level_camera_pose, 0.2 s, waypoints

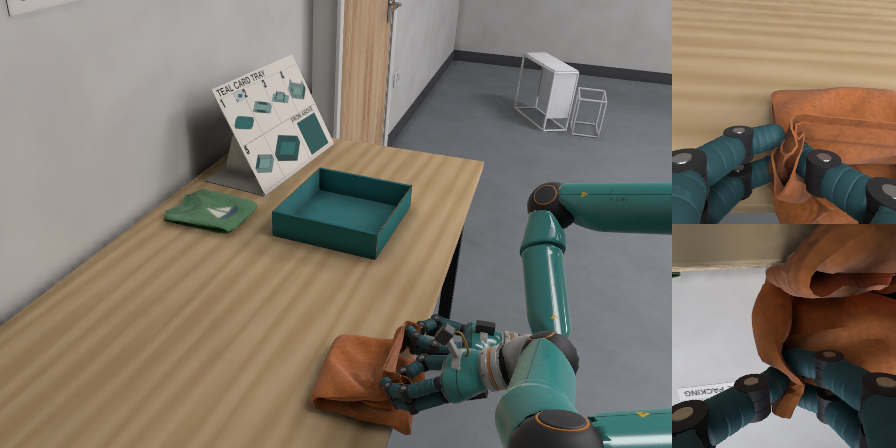R 153 681 852, -98 -4 19, -19 1 -98, 0, tips 0 -4 142, 12 7 145, -12 8 144. L 108 662 705, -80 51 31, 36 0 93, 0, tips 0 9 143, 12 -8 145, -12 -8 145. Base. Camera 1548, 2 48 87, 100 -3 0
R538670463402496519481501402000t500500500i500500500m500500500 L527666426420551531536500593000t500500500i500500500m500500500 B500500500

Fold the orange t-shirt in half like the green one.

R538670463402497520480501402000t500522485i500481490m500480490 L528666426 B501500500
